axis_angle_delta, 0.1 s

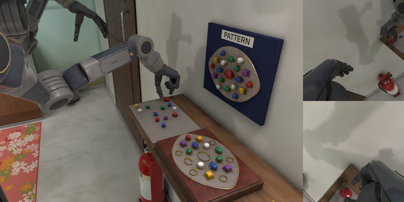R 560 117 32, 0 0 -100, 98 21 0, 17, tips 15 24 125, 15 69 125, 6 44 74, -10 40 66, -21 39 59. L 334 341 232, 0 0 -100, -100 0 0, 96, tips 15 12 123, 21 -106 124, 4 -106 125, -13 -107 122, -28 -104 102. Base. Camera 227 -611 424, 31 83 -47, 93 -37 -4

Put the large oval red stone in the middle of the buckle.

right position: 0.0 0.0 -1.1; rotation: 0.34 -0.60 0.73 0.7; gripper: 1.8; thumb: 0.0 0.0 0.0; index: 0.1 0.0 0.0; middle: 0.0 0.0 0.0; ring: 0.0 0.0 -0.1; little: 0.0 0.0 0.0
left position: 0.0 0.0 0.0
base: 0.0 0.0 0.0
